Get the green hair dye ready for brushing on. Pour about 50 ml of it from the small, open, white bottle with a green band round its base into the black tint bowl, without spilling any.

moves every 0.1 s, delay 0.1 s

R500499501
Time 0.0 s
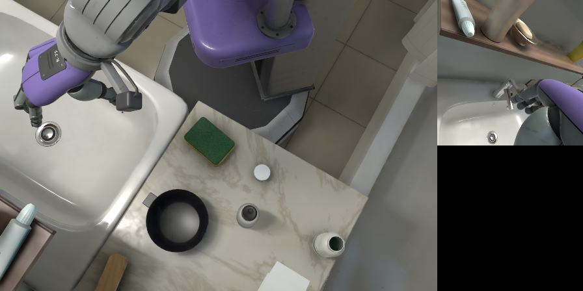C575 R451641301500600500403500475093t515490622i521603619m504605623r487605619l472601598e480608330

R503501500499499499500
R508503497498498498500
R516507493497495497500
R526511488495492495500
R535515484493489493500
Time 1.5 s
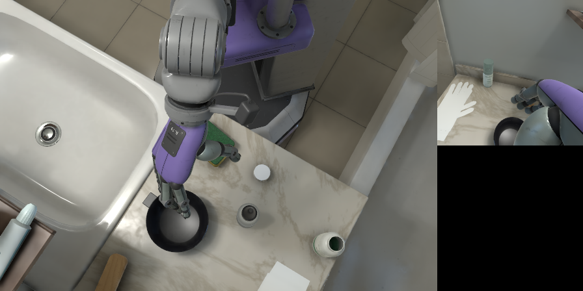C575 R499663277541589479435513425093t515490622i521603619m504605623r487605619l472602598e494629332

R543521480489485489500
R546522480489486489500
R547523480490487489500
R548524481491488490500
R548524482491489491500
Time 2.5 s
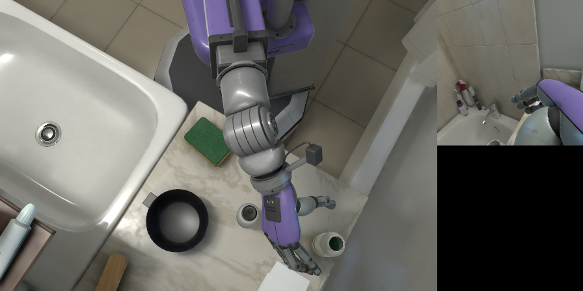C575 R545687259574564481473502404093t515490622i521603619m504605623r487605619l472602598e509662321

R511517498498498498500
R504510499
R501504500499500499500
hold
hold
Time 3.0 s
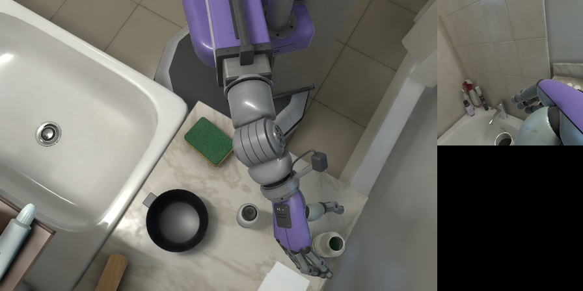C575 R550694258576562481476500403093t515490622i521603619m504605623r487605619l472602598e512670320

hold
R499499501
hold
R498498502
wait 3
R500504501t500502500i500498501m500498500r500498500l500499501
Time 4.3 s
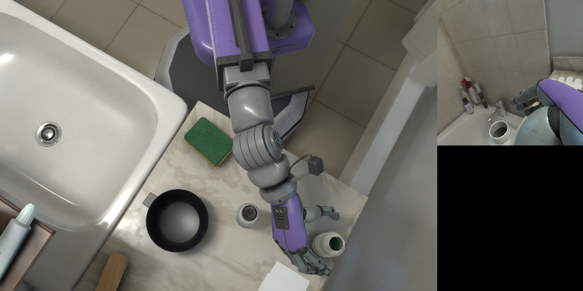C575 R550702258576562481476500403087t515498623i521599621m504601623r488601620l472598600e513676320

R506525499m500496499l500495502
R507522499t500504500i500495501m500495500r500495500l500497501
R507516499t500504500i500494501m500494500r500496500l500496502
R506510499t500504500m500494500r500496500l500497502
R503505499t500504500m500495500r500496500l501496502
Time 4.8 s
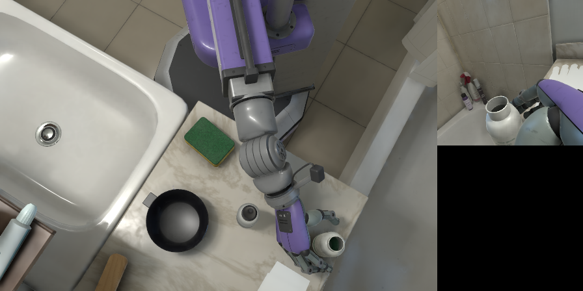C575 R554714257576562481476500403075t515502622i521590622m504593623r488593620l472593603e515686320

Rt500503500m500496501r500496500l501499501
R499499501t500503500m500497500l500498501
Rt500504500i500492501r500495500l500496501
Rt500499500i500495501r500499500l500499500
Rt500502500i500494500m500496500r500497500l500498501
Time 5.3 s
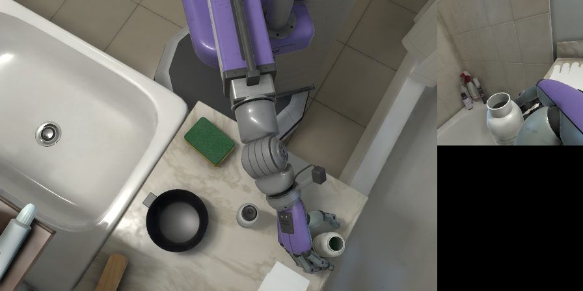C575 R554715257576562481476500403064t515507622i521585623m504588623r488587620l472588605e516687319

Rt500503500i500498500m500495500r500496500l500501500
Rt500504500m500495500
Rt500504500i500498500m500495500r500496500l500497501
Rt500504500m500495500r500496500l500496501
Rt500504500m500495500r500495500l500496501
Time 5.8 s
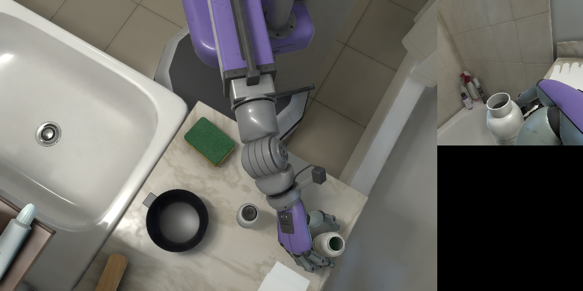C575 R554715257576562481476500403055t515511622i521580623m504581623r488582620l472586605e516687319

Rt500504500i500498500m500495500r500495500l500497501
Rt500503500i500498500m500495500r500495500l500499500
Rt500503500i500498500m500495500r500495500l500499500
Rt500503500i500498500m499500500r500494500l500496501
Rt500503500i500495500m500502500r500494500l500497501
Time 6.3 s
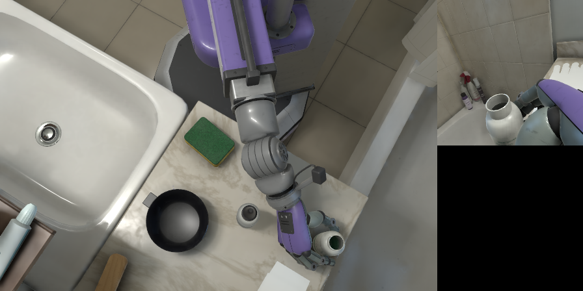C575 R554715257576562481476500403045t515516622i521578623m504574623r488574620l472583606e516687319

Rt500499500i500493500r500494500
Ri500492500r500494500l500497501
Ri500492500r500499500l500495501
Ri500494500l500495501
Rt500515497i500493498m500497499r500497499l500494500
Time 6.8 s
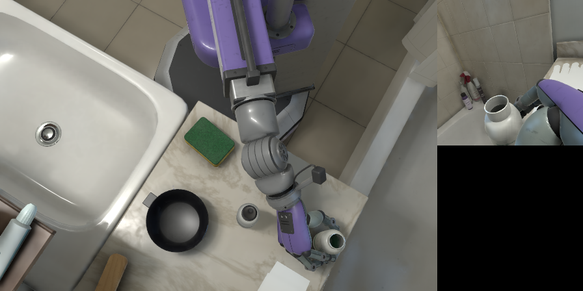C575 R554715257576562481476500403044t515514622i521569624m504576623r488568620l472576607e516687319

Rt501525494i500490498m500494499r500496499l500493500
Rt501518496i500493498m500496499r500497499
Rt501518496i499490498r500497499
Rt501520495i499488497m500498499r500496499
Rt501522495i499487497
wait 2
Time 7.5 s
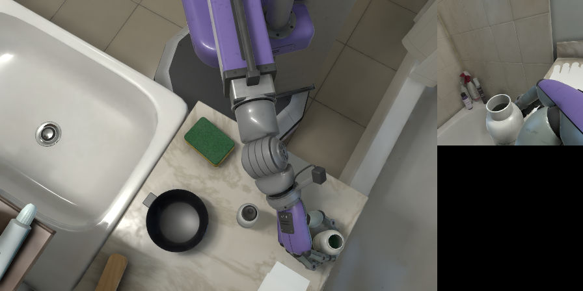C575 R554715257576562481476500403038t516518622i521569623m504572622r487568619l472569608e516687319

R499493501
R499485500
R496473498500499500500
R491464495
R482456492500497501500t502524493i500486497m500497499
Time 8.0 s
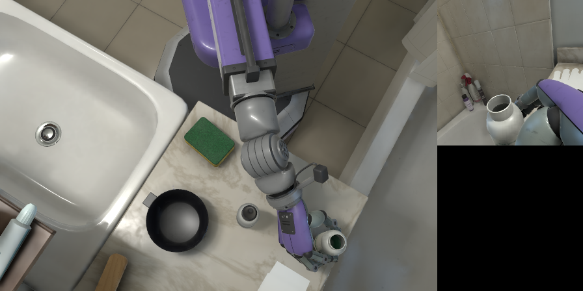C575 R553707256576562482476500403038t515518622i520569623m504572622r487568619l472569608e516682319

R472455489501495502500t502527492i500484496m500496499r501495499
R461460488501493503500t502530491i500483496m500495499
R453468490502492505500
R447478494502491508500r500494498
R444486497503491510500
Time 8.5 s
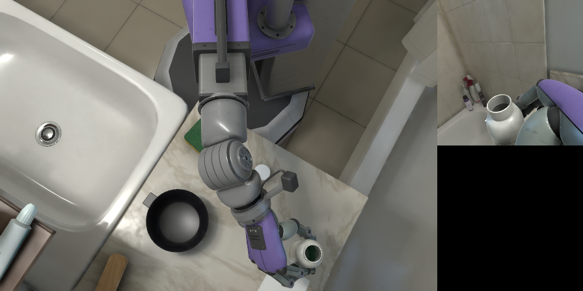C575 R536689251573567491486501401037t516518622i521569623m504572622r488569620l472569608e502664310

R444495501503490512500
R445500505504490515500
R448504509503490517500r501495499
R451506511503491518500
R455509512503491519500t503533489i499480495m500492498r500497499l500498500
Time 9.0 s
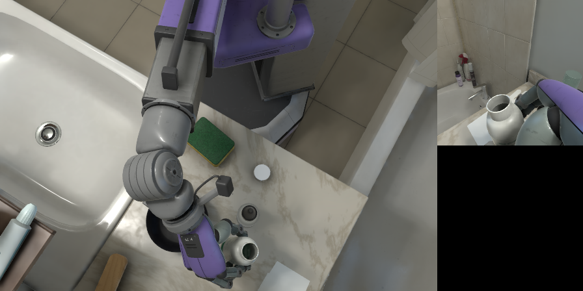C575 R508688253555583506503505400037t516518622i521569623m504572622r488568619l472569608e481654303

R460510512502492519500
R464510513501493519500l501497500
R466511514501493520500
R468511514501494520500
R470511514501494520500
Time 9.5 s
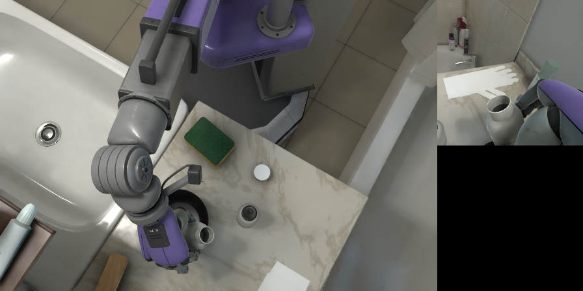C575 R487694260525596513513510401036t516518622i521568623m504571622r487568619l473565608e473651304

R472511514500495520500
R474511513499495520500
R478509512499496517500i499479495m500492498l500499500
R482507510500497514500
R486506507500498510500
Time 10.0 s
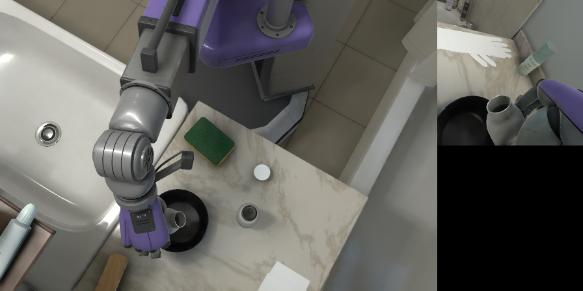C575 R473699266493599513517514402036t516518622i521568623m504571622r487568619l473565608e473653309

R491504505499499507500t503535488m501492498l500499500
R495501503
hold
hold
hold
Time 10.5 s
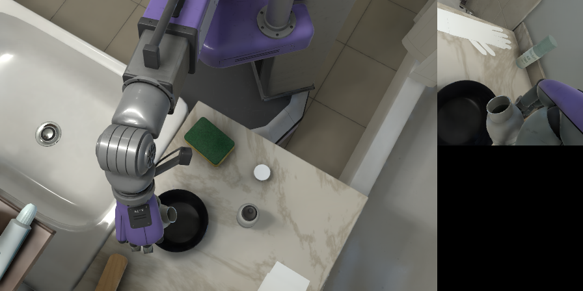C575 R469701267485598512517515403036t516518622i521568623m504571622r487568619l473564608e473654311

hold
hold
R501499501
hold
hold
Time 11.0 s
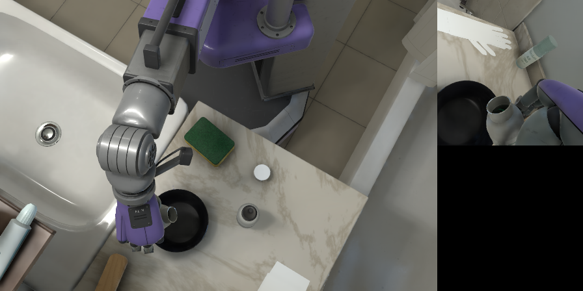C575 R469701267485598512517515403036t516518622i521568623m504570622r487568619l473564608e473654311

hold
hold
R500502501500500505500
R500504501500500510500
R500506501499500515500
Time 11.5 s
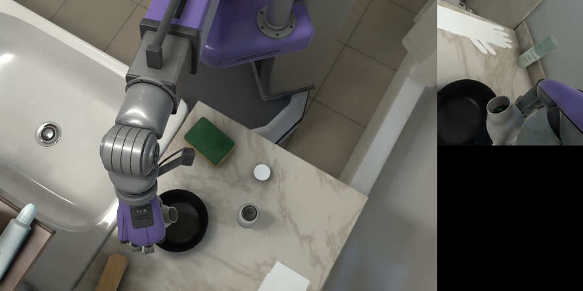C575 R469702267481597512516516403036t516518622i521568623m505570622r487568619l473564608e474655311

R500506501498500518500
R501506501498500520500
R502506501498500521500
R503504501498500521500
R503502501499500520500
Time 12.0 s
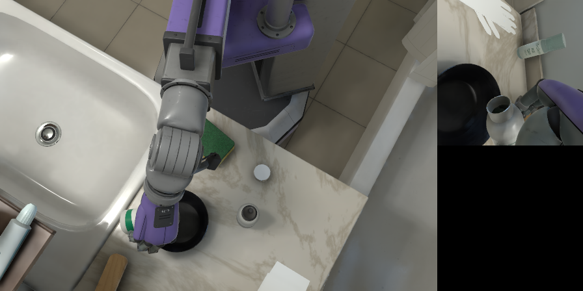C575 R468705267451587510511517402036t516518622i521568623m505570622r487568619l473564608e487660313

R503500501499500518500
R503498501499500516500
R502497501499500512500
R501497501499500509500
R501497501499500506500
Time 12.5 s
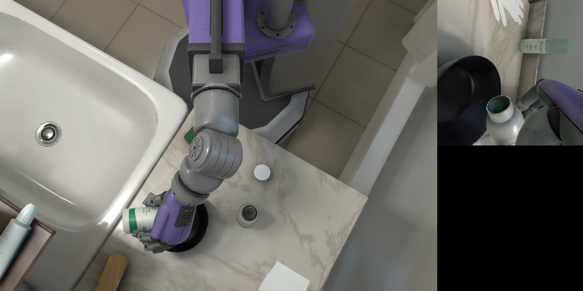C575 R469704267429570508506517402036t516518622i521568623m505570622r487568619l473564608e499666314

R501498501500500504500
R500498501500500503500
R500498501
R500498501500500501500
R500499501500500501500
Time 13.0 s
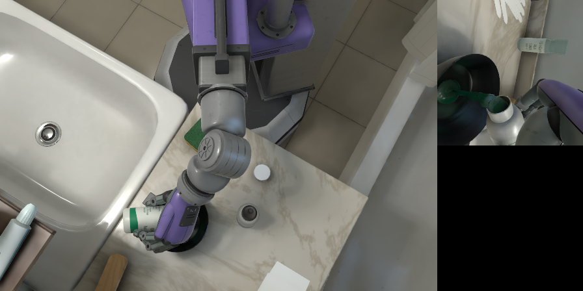C575 R469703267425566508505517402036t516518622i521568623m505570622r487568619l473564608e502667315

R500499501500500502500
hold
R500499501500500501500
R500499501500500501500
R500498501499500502500
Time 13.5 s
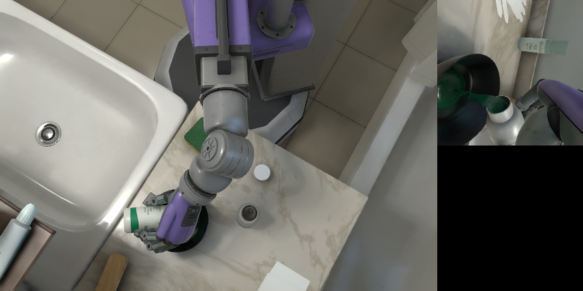C575 R469703267424564508504517402036t516518622i521568623m505570622r487568619l473564608e503668315

hold
R500499501500500501500
R500499501500500501500
R500498501500500502500
hold
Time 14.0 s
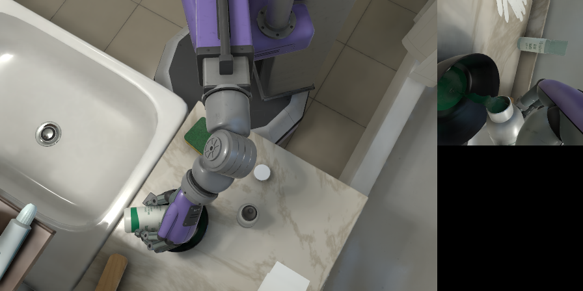C575 R469703267422562508504517401036t516518622i521568623m505570622r487568619l473564608e503668315

hold
hold
hold
hold
R500499501500500501500
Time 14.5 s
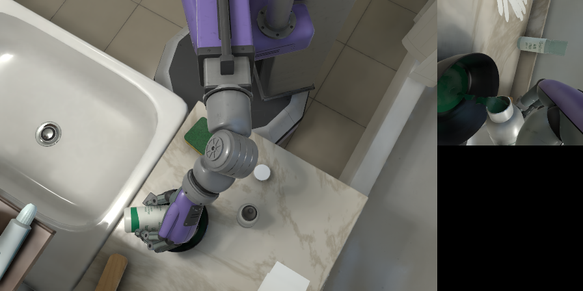C575 R469702267421561508504517402036t516518622i521568623m505570622r487568619l473564608e504669315

hold
R500499501500500501500
R500499501500500501500
hold
R500498501499500501500
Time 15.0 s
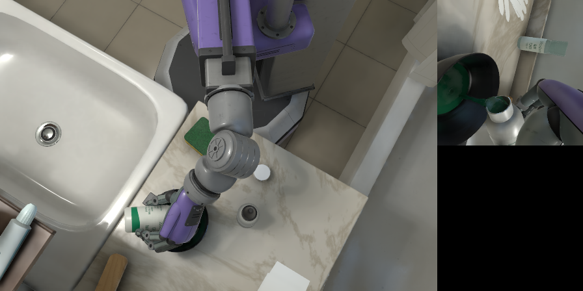C575 R470702267420560508503517402036t516518622i521568623m505570622r487568619l473564608e504669315

hold
R500499501500500501500
R499499500500500501500
R499499500500500501500
R500499501500500501500
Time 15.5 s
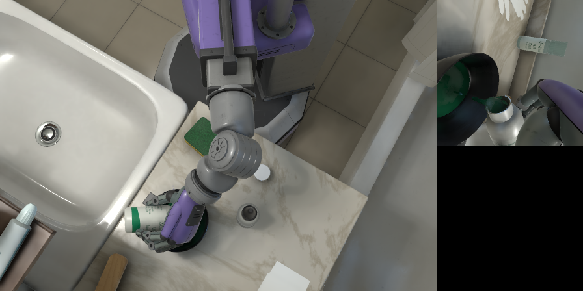C575 R470702267419559507503517401036t516518622i521568623m505570622r487568619l473564608e505669315

R500499501500500501500
R500498501500500501500
R500498501500500501500
R500498501500500501500
R500499501500500501500
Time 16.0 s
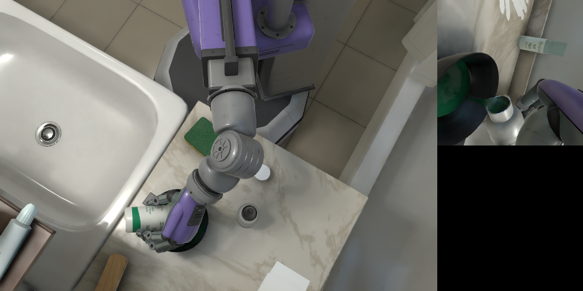C575 R470702267418557508503517401036t516518622i521568623m505570622r487568619l473564608e506670315

R499499501499500501500
R499499501499500501500
R499499501500500500500
R498502501501500493500
R496504500501500486500
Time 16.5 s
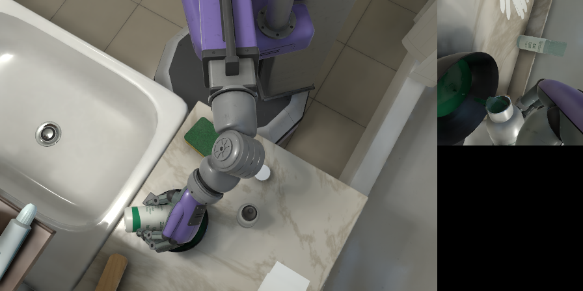C575 R470702267418557507503517401036t516518622i521568623m505570622r487568619l473564608e506670316

R495505500501500482500
R495504501501500481500
R496502501502500481500
R497499501502500481500
R497496500501500481500
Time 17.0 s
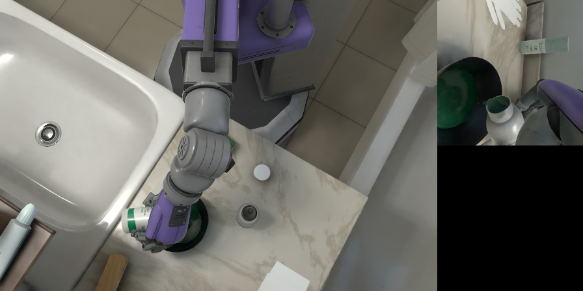C575 R469705267439579510508518402036t516518622i521568623m505570622r487568619l473564608e496664314

R497494501501500481500
R498493501501500481500
R499492501501500481500
R499492500501500484500
R499493500501500488500
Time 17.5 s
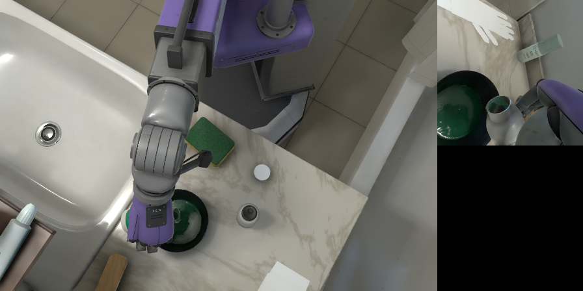C575 R469703267468594511514516402036t516518622i521568623m505570622r487568619l473564608e482657312

R499496501501500493500t502532490i500480495m500492498r501498500
Rt502527493i500483496m500494499r501499500
R500499501
Rr500498500
hold
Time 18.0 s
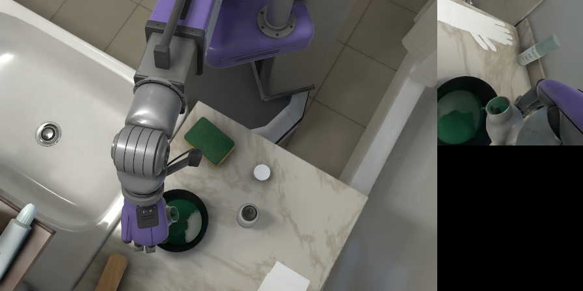C575 R469702267476596512515516403037t515517622i522567623m505570623r488569619l473564608e477655311

hold
hold
R500498501500501498500
R501496501500502495500
R502493500500503491500
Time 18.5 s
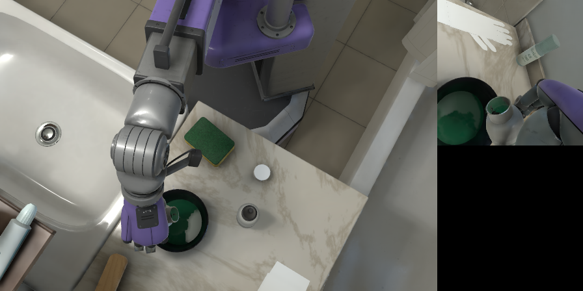C575 R469701267478597513515516402037t515517622i522567623m505570623r488568619l473564608e477655311

R502491501500503488500
R501490502501504484500
R501490503501505482500
R501489503500506480500t502529491r500497499
R502489503500506480500t503532490i499481496m500493498r500496499
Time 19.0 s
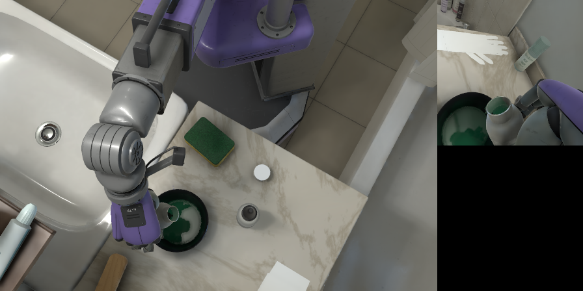C575 R471697268503599514512514402037t515517622i522567623m505570623r488568619l473564608e470652311

R503490502500506480500t502529492i499483496r500497499
R506490501499506481500t502528492i499484496m500494498
R509490498498506481500m500495499r500499500
R514489496498507481500
R521489491498507481500t503531491
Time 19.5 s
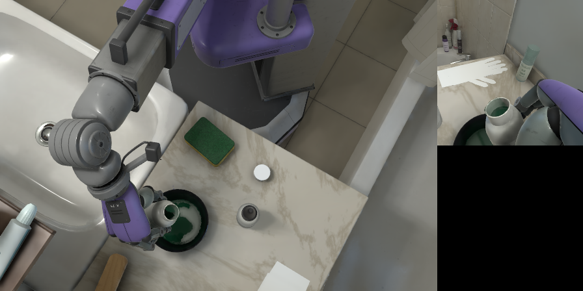C575 R476692267538592511505510401037t515516623i522566623m505570623r487568619l473564608e460652312

R530489487497508481500t503529492r500498500
R539489483497508482500
R547490482497508484500t504532490i498484496m500494498r500497499
R552492482497507487500t504535489i498482496m500493498r501496499
R554495483497507490500t505538487i499480495
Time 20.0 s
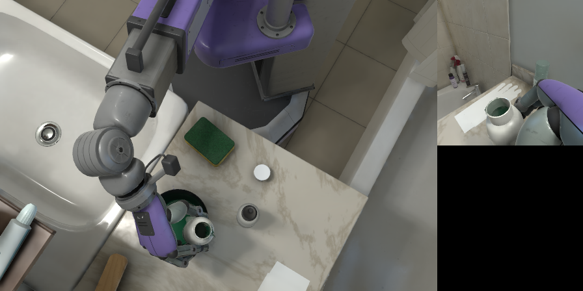C575 R495687259564577501494506400037t515517623i521567623m504570623r487567619l473564608e466655311

R555498485497507492500m500493498
R556501488497506494500t504537488
R557504492497506495500t504537487
R557508495498506496500
R556514500499505497500
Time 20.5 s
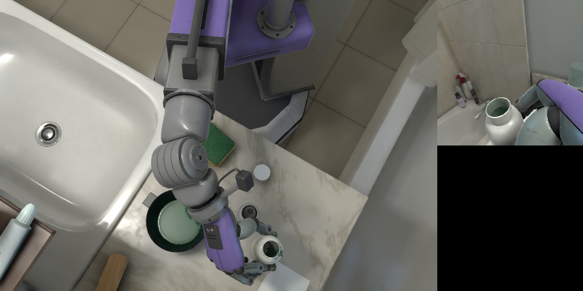C575 R524687252573568491484503401036t515516623i522566623m504569622r488567619l473563608e488660309

R554520504499504498500
R550527508499504499500
R544533510499504500500
R533537511499503500500
R522536510
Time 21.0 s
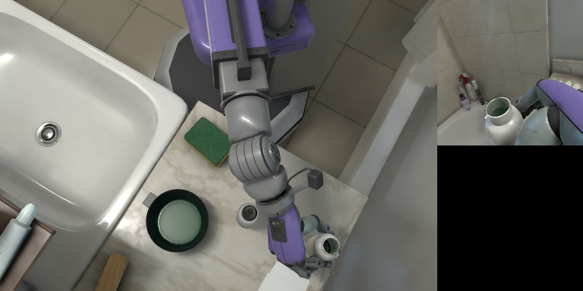C575 R550700254574566485477503403036t515516623i522566623m504569623r488567619l473563608e511671314

R512532507
R505525504500501500500
R502517503
R500512502t504534489i498483496m500494498r500498500
Rt503529492i499486497m500496499
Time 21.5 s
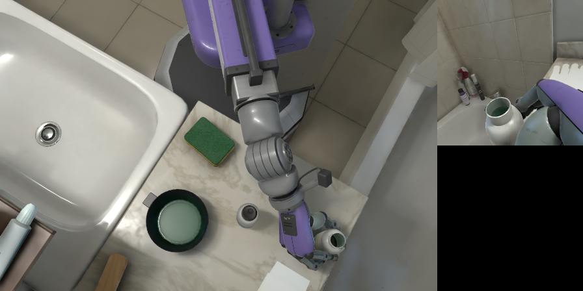C575 R555714257574566483476502403036t515516623i522566623m504569623r488567619l473563608e517683318

R499501501i499486497
R500500501t502530492i499485497
Rt502534489i499483496m500494498r500497499
Rt503537487i499481495
Rm500493498
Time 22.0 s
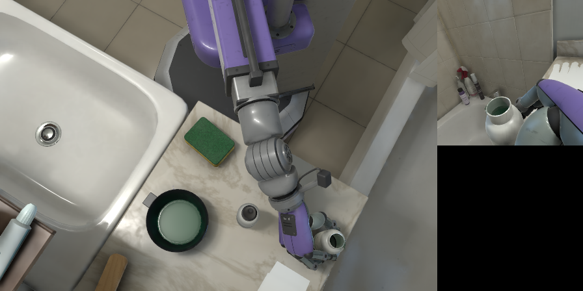C575 R554715257574566483476503403036t516516623i522566623m504569622r488566619l473563608e517685318

hold
Ri499480495
hold
hold
hold
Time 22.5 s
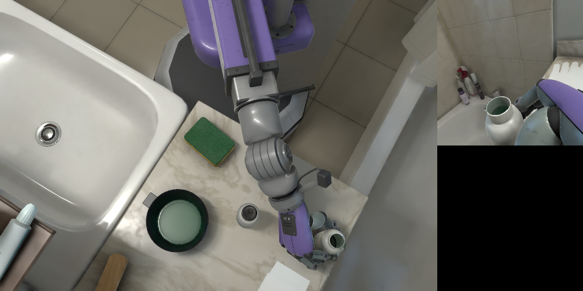C575 R555715257574566483476503403036t516516623i522566623m504569622r488567619l473563608e517685318

hold
hold
hold
Rt500520496i499490498m500497499r500499500
Rt500501500i500501500m500501500r500501500
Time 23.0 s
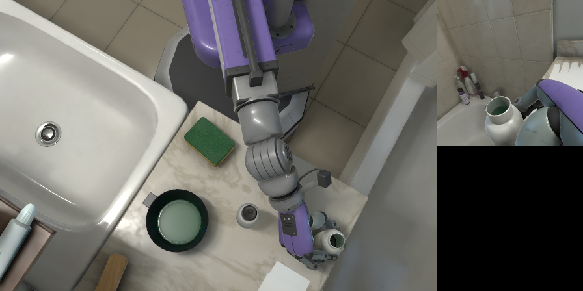C575 R555715257574566483476503403036t516516623i522566623m504569622r488566619l473563608e517685318

Rt500499500l500501500
Rm500501500r500501500
Ri500500499m500501500r500501500l500502500
Rt500500499i500501500r500502500l500502500
Rt500497499i500505499m500505500r500505500l500506500
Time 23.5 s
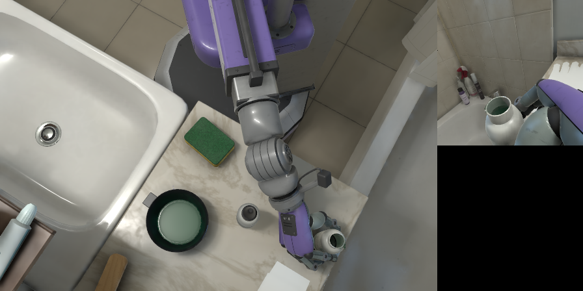C575 R555715257574566483476503403041t517514623i522568624m504571623r487568619l473565608e517685318

Rt499496499i499513499m500508500r500510500l500512500
Rt499495500i499515499m500511500r500512500l500516498
Rt499495500i499512500m500511500r500513500l500514498
Rt499495500i500508500m500510500r500511500l500510498
Rt499498500i500504500m500505500l499507498
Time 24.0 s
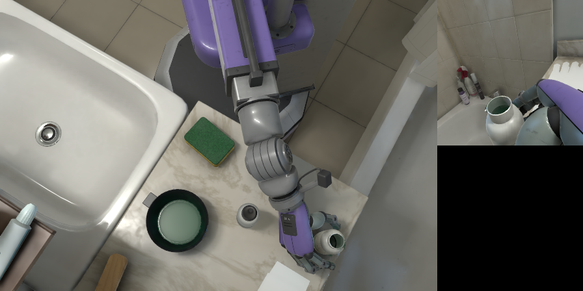C575 R555715257574566483476503403063t516507622i521585623m504584623r487584619l473583606e517685318

hold
Rt500501500
R498497501t500501500
R496494501
R493487502
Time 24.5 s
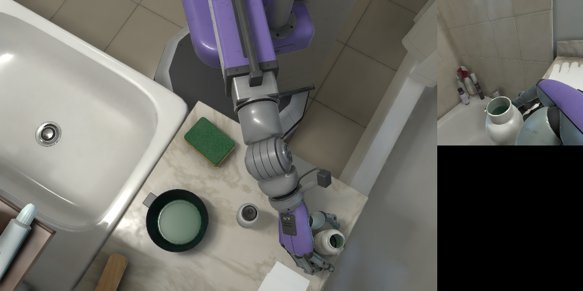C575 R554714257573566483476503403066t515507622i521588623m504588623r487589619l472589604e517684318

R491480503
R488471504t500496500i500504499m500504500r500504500l500504499
R486464504t500493500i500507499m500508500r500507500l500506497
R485456504t500490500i500509498m500510500r500510500l500508497
R486450504t500489500i500510498m500511500r500511500l500508496
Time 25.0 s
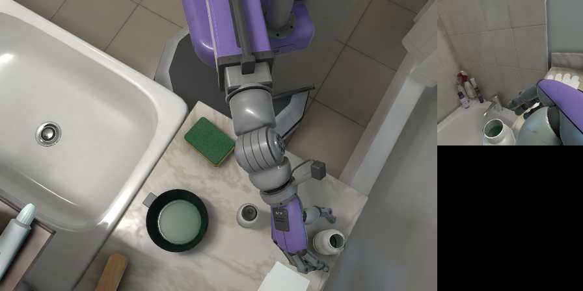C575 R549701258573566483476502403077t515502622i521593622m504593623r487594620l472593603e513675319

R488449503t501490500i500509497m500510500r500507501l500507496
R490455503
R493465503t500497500r500503499
R495476502r500503499
R497486501
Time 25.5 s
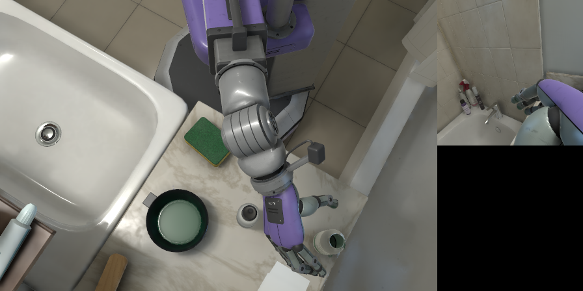C575 R544680259573566483476503403093t515490622i522604619m504605623r487604620l472602598e509657320

R499493501
hold
R499499501
hold
hold
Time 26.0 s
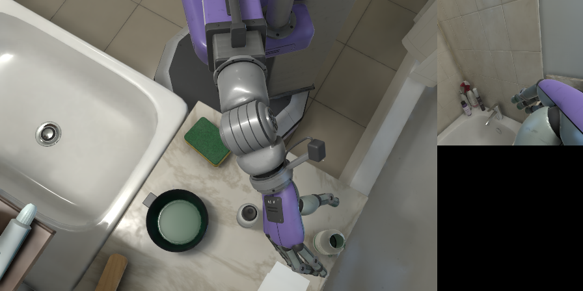C575 R544677259573566483476503403093t515490622i522604619m504605623r487606619l472602598e509654320

hold
hold
hold
hold
hold
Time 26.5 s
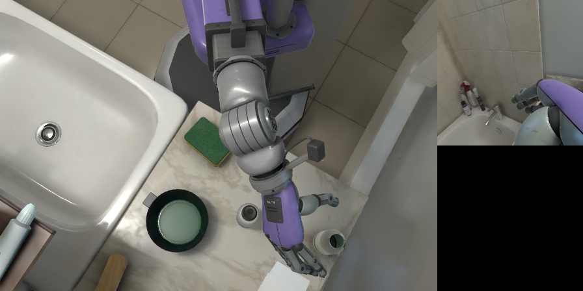C575 R544677259574566483476503403093t515490622i522604619m504605623r487606619l472602598e508654320

hold
hold
hold
hold
hold
